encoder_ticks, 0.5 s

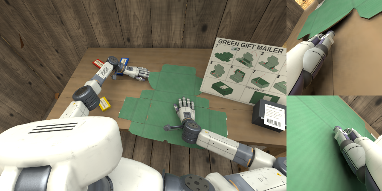R joints 45 67 -75 134 5 -64 80, 480 -222 757, 31 1 -95, 95 6 31, 30, tips 55 104 74, 27 143 96, 4 155 100, -18 145 96, -40 124 84. L joints 76 5 -73 11 124 -73 -90, 722 72 763, 4 -24 -97, -13 96 -25, 29, tips 55 -104 74, 27 -142 98, 5 -154 102, -18 -145 97, -40 -122 86. Torso joints 564. Base. Camera 44 -145 1533, 58 17 -80, 15 -98 -10
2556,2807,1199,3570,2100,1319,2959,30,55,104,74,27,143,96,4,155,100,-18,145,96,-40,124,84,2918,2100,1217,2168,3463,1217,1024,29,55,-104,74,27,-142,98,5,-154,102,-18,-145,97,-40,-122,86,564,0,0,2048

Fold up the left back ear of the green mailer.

2561,2805,1195,3562,2130,1320,2946,15,55,104,74,27,138,102,5,146,109,-17,140,103,-40,123,85,2916,2105,1214,2203,3455,1235,1050,31,56,-104,74,27,-146,95,5,-154,101,-18,-145,97,-40,-122,85,564,0,0,2048
